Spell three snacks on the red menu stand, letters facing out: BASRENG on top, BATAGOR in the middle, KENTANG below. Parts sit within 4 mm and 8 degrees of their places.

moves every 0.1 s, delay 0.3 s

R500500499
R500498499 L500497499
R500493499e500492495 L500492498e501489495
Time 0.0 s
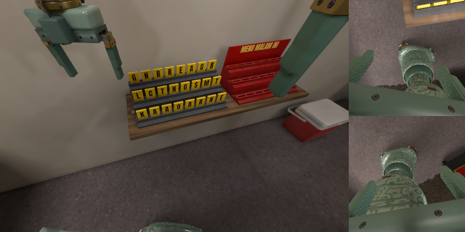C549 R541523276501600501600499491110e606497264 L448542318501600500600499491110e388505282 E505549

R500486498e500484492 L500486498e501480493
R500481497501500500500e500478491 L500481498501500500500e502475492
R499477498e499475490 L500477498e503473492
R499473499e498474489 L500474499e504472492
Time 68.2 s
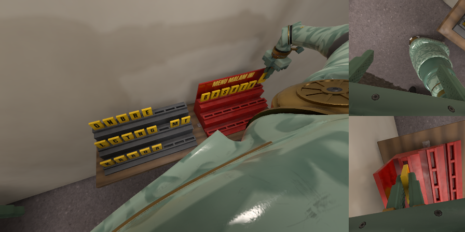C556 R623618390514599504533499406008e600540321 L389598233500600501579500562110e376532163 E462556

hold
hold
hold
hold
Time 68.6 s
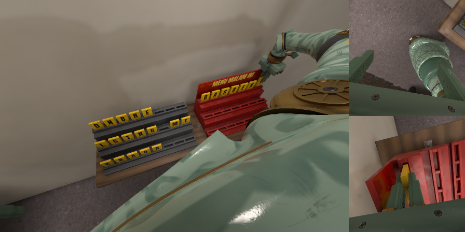C556 R622622390514599504533499406008e599541322 L389598233500600501579500562110e376532163 E462556

R500501500
R500503500
R500505500
R500505500
R500505500
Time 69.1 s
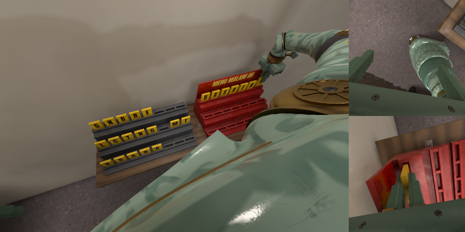C556 R622622390514599504533499406008e599542322 L389598233500600501579500562110e376532163 E462556

R500505500
R500505499
R500505499
R500504500
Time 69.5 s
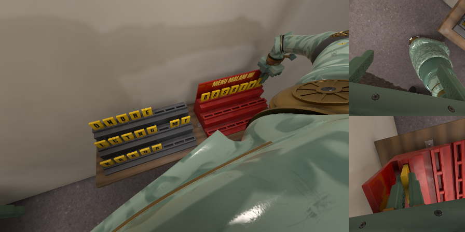C556 R622625390514599504533499406008e598543323 L389598233500600501579500562110e376532163 E462556

R500502500
hold
hold
R500500500500500500515
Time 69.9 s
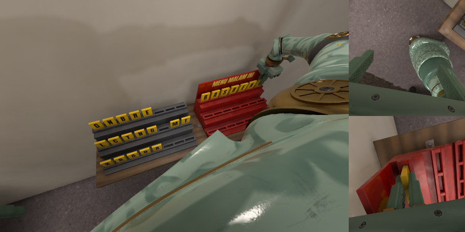C556 R623626390514599504533499406008e597544324 L389598233500600501579500562110e376532163 E462556

hold
hold
hold
R500498499
R500490499
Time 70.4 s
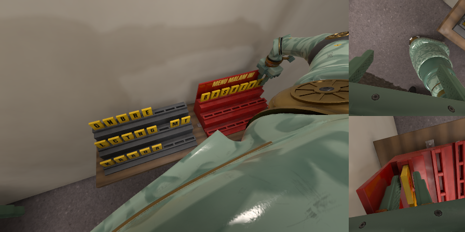C556 R622626390514599504533499406023e597544324 L389598233500600501579500562110e376532163 E462556

R500480500
R498469499
R492463497
R478468492
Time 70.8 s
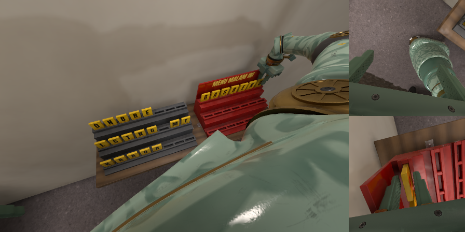C556 R622622390514599504533499406023e599541322 L389598233500600501579500562110e376532163 E462556

R463479487
R453490484499500500500
R448497482
R446500482499500501500
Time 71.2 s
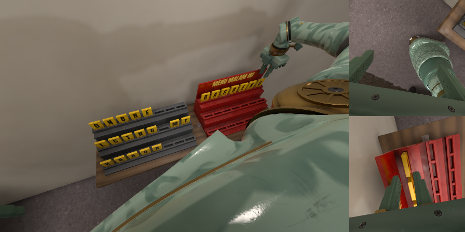C556 R613609387514599504533499406023e605534315 L389598233500600501579500562110e376532163 E462556

R446501481499500502500e502502499
R446501481499500502500
R446501481499500502500
R446501481498500502500
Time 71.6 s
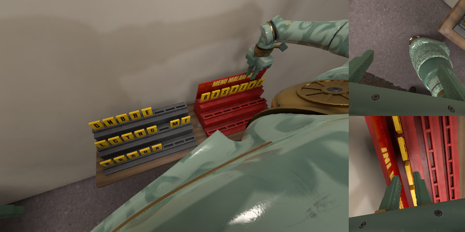C556 R590609380514599504533499406023e607533312 L389598233500600501579500562110e376532163 E462556

R446501482
R446501482499500502500
R446500482499500503500
R447500482
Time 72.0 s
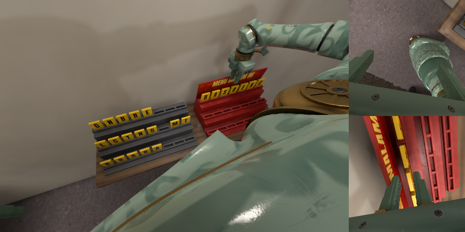C556 R567609372512599503533499406023e605535316 L389598233500600501579500562110e376532163 E462556

R447500482499500502500
R447500482499500502500e477509521
R448500482499500502500
R448499482
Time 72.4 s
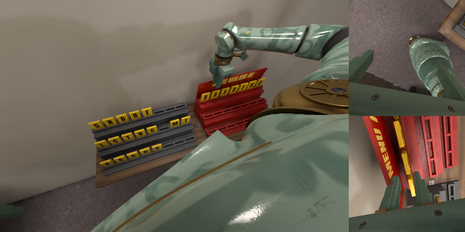C556 R543609365509600502533499406023e597539324 L389598233500600501579500562110e376532163 E462556

R447500482499500502500
R447499483
R447499483500500502500
R447500482500499502500
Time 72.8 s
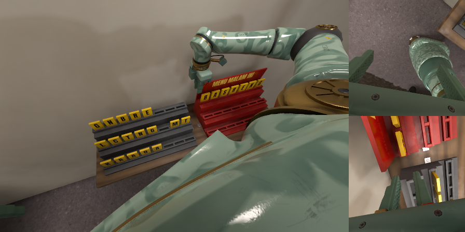C556 R519609357506600502533499406023e584544334 L389598233500600501579500562110e376532163 E462556

R448500482499499502500
R448500482499500502500
R447499482500500503500
R448499482
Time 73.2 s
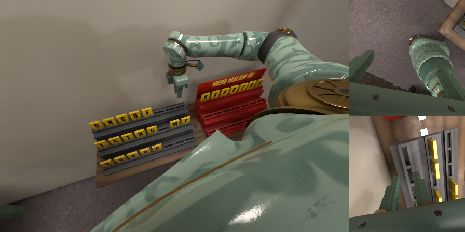C556 R496609349504600501534500406023e566549341 L389598233500600501579500562110e376532163 E462556

R448500482499500502500
R447500482
R447500482
R448500482
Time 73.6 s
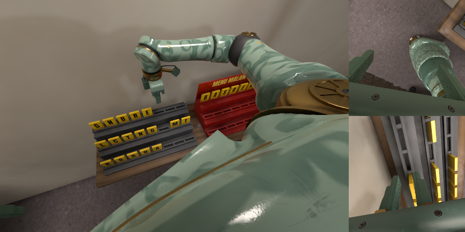C556 R472609342502600501533500406023e544552343 L389598233500600501579500562110e376532163 E462556

R449502483500500501500
R454507485
R461513487
R475516492
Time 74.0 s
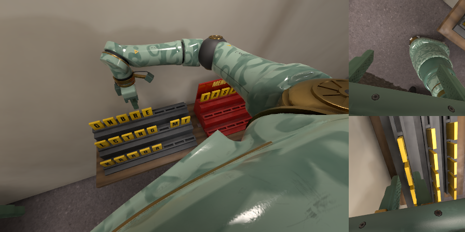C556 R449609334501600501533500406023e521553340 L389598233500600501579500562110e376532163 E462556

R489516496
R497511499
hold
hold
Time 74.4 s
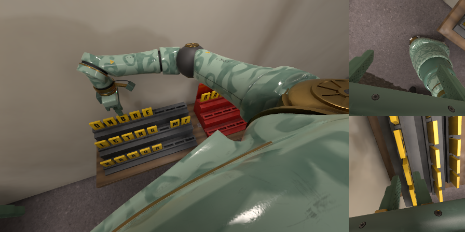C556 R437616330501600501534500406023e509556334 L389598233500600501579500562110e376532163 E462556

R501499501
hold
hold
hold
R501500500
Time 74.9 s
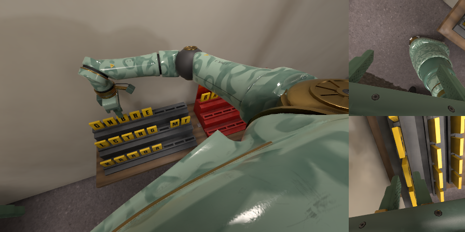C556 R437617330500600501534501406023e509557334 L389598233500600501579500562110e376532163 E462556

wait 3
R501505500
R501511499
R500517499501501500500
R500519499
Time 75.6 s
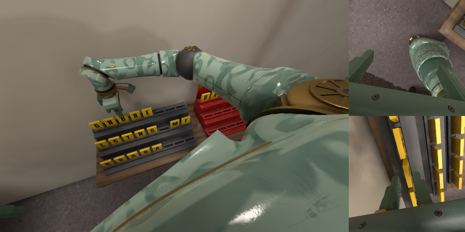C556 R437617330500600501534501406023e509557334 L389598233500600501579500562110e376532163 E462556

R500516500
R500511500
R500506500
hold
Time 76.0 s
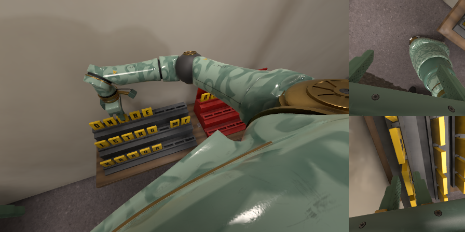C556 R437624330501600502533501406023e509561332 L389598233500600501579500562110e376532163 E462556

hold
R501499499
hold
R500499500500500500477
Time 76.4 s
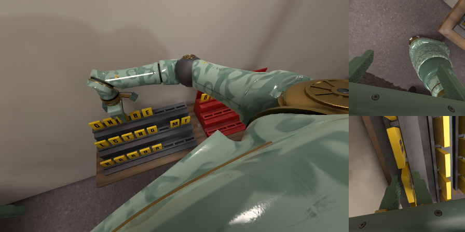C556 R437627330500600502533502406023e509562332 L389598233500600501579500562110e376532163 E462556

R500500500
hold
hold
hold
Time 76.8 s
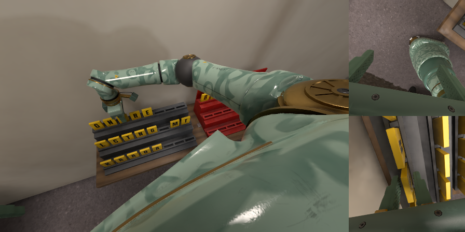C556 R437627330500600502533502406008e509562332 L389598233500600501579500562110e376532163 E462556

R501497499
R501494499
R500489500
R500482500e501494503
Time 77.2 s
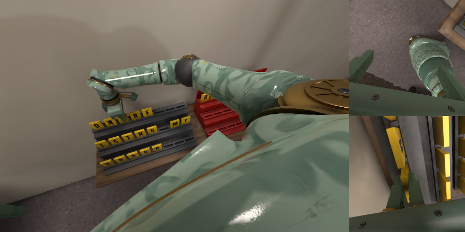C556 R437627330500600502533502406008e509562332 L389598233500600501579500562110e376532163 E462556

R501471498
R503464496
R507465491
R513472487
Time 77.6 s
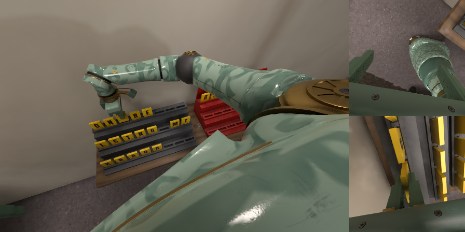C556 R437618329500600502533502406008e510558334 L389598233500600501579500562110e376532163 E462556

R527483492
R540494499
R549501505
R553505507500499499500
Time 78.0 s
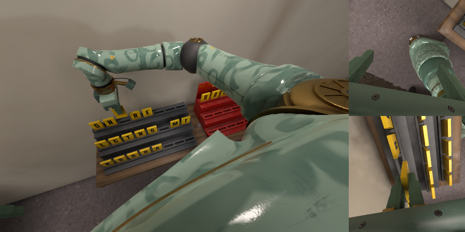C556 R444606326500600502533502406008e515552338 L389598233500600501579499562110e376532163 E462556

R553507508e552506507
R553507508
R553507508
R554508508
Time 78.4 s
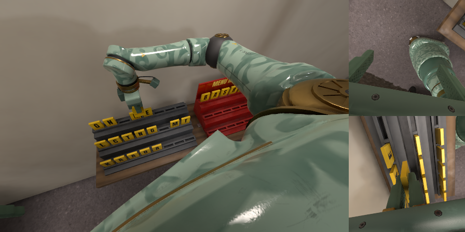C556 R465608328500600502533502406008e536553343 L389598233500600501579499562110e376532163 E462556

R554507508
R553507508
R553506508
R553506507
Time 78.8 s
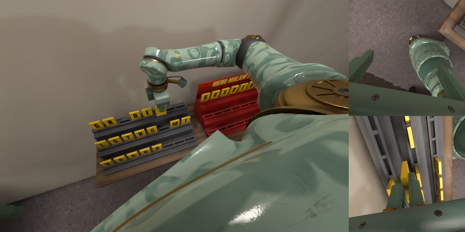C556 R489611331500600501533501406008e560553341 L389598233500600501579499562110e376532163 E462556

R552506507
R552506508
R552506508
R552506508
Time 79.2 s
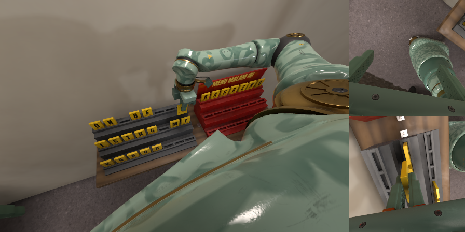C556 R512614335500600501534501406008e584548333 L389598233500600501579500562110e376532163 E462556

R551507508
R547509509
R534513512
R520518515
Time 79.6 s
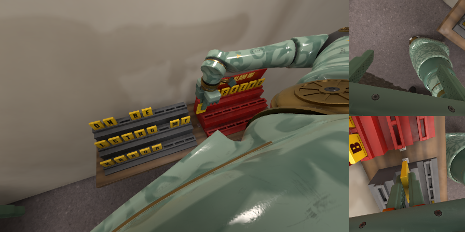C556 R535617338500600501534500406008e601538320 L389598233500600501579500562110e376532163 E462556

R508526514
R500532511
R498528506
R499519502
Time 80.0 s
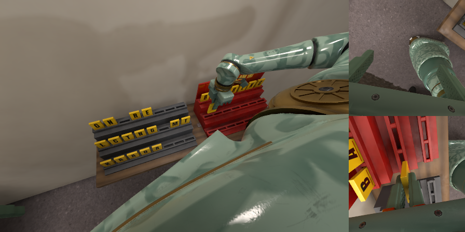C556 R545625344501600500534500406008e604537317 L389598233500600501579500562110e376532163 E462556

R500509500
hold
hold
hold
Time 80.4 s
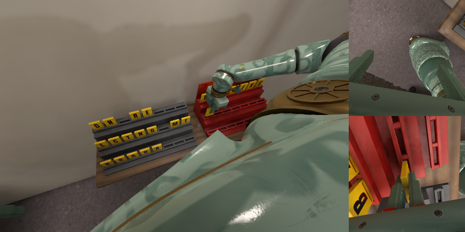C556 R545635345501600500534500406008e601541320 L389598233500600501579500562110e376532163 E462556

hold
R499499499
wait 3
R500503500
R500506499499501500500
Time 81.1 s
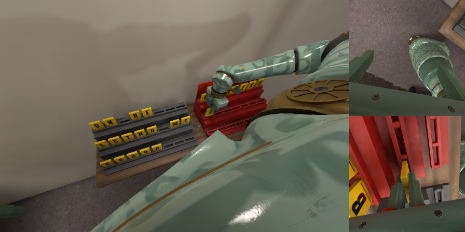C556 R545634345501600501534500406008e601541320 L389598233500600501579500562110e376532163 E462556

R500509499
R500510500
R500509500
R500506500
hold
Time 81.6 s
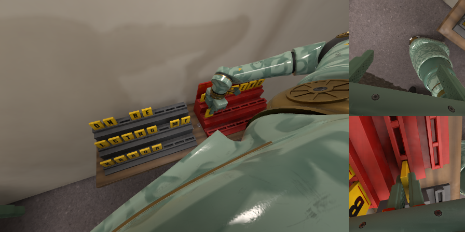C556 R545638345501600499533499406008e600542321 L389598233500600501579500562110e376532163 E462556

hold
hold
R500500500
hold
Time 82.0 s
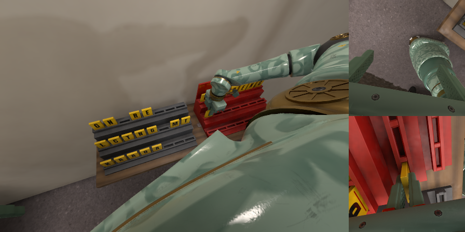C556 R545639345501600500533500406008e599543322 L389598233500600501579500562110e376532163 E462556

hold
hold
R500500500500500500515
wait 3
R500496500
R501488499
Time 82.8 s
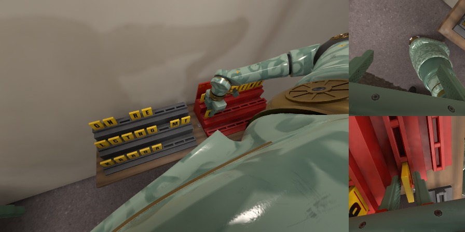C556 R545640345501600500533499406023e599543322 L389598233500600501579500562110e376532163 E462556

R500478498
R498469498
R491467494
R478476486
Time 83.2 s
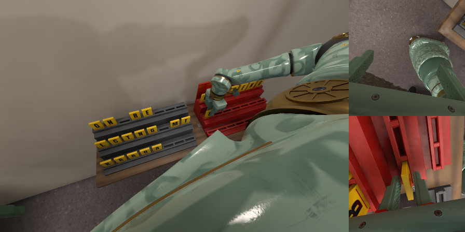C556 R545636345501600500533499406023e601541320 L389598233500600501579500562110e376532163 E462556

R466488479500500500500
R458499475
R455505472
R454508471
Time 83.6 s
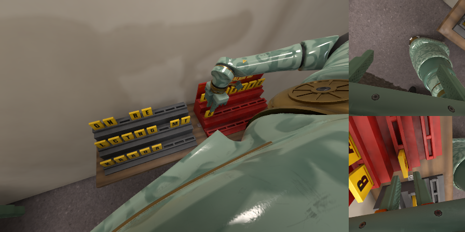C556 R538624341501600500533500406023e600540322 L389598233500600501579500562110e376532163 E462556

R454508471
R454508471500499500500e456527520
R454508471e452525518
R455508472
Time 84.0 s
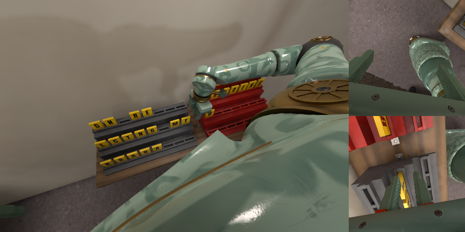C556 R518627329501600500533500406023e585553331 L389598233500600501579500562110e376532163 E462556

R455508472
R455508471
R457512472
R461519474e452517496
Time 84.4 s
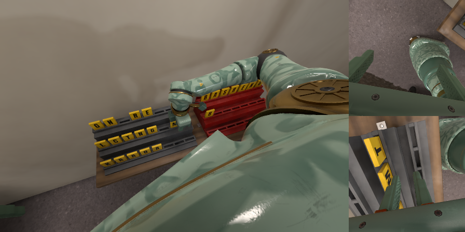C556 R497630316501600501534500406023e562564337 L389598233500600501579500562110e376532163 E462556

R469527479e459509496
R483534489e476510494
R494535496e493514492
R500529499e500512493
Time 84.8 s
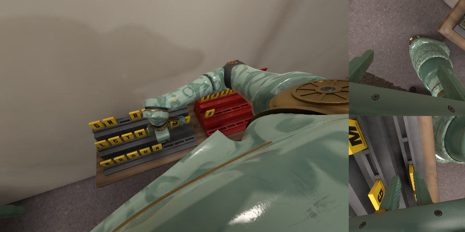C556 R479637305501600501534501406023e541571336 L389598233500600501579500562110e376532163 E462556

R501519500e500505497
R501508501e500501500
hold
hold
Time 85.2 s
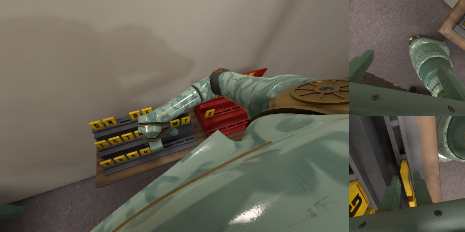C556 R476651303501600501534501406023e538576334 L389598233500600501579500562110e376532163 E462556

hold
R500500500500501500477
hold
hold
